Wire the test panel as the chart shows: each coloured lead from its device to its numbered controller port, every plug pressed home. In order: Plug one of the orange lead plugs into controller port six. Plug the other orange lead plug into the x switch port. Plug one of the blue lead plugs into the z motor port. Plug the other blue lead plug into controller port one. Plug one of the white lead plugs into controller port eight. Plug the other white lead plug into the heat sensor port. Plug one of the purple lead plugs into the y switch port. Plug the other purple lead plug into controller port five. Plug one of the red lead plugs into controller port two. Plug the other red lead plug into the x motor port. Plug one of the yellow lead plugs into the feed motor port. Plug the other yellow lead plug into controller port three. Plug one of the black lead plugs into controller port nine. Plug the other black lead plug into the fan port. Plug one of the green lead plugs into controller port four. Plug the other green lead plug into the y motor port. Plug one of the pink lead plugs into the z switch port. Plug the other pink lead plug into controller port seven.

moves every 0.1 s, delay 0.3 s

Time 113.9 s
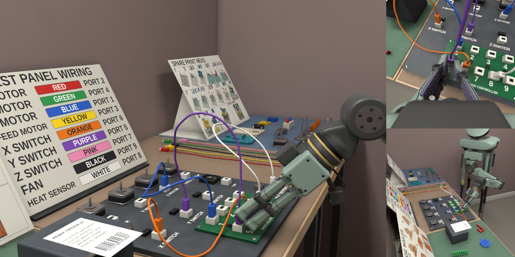C514 R524579418431571511516500599013e651569402

hold
hold
hold
hold
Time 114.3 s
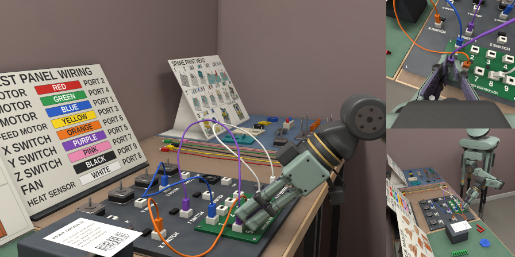C514 R524579418431571511516500599013e651569402

hold
R500501500500500499510
R500501500500500499508
hold
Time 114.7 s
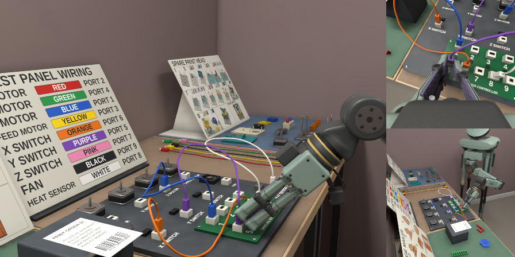C514 R524579418431571511516500599013e651569402

hold
hold
R502497500499500497500e498488498
R505493499499500492500
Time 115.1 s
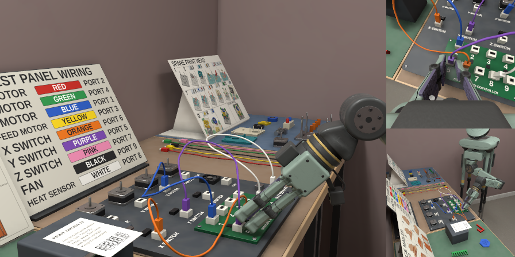C514 R524580417431572511516500599021e650568401

R509487499498500485500
R512482498497500478500
R515476498495500473500
R518471497494500468500e460438511
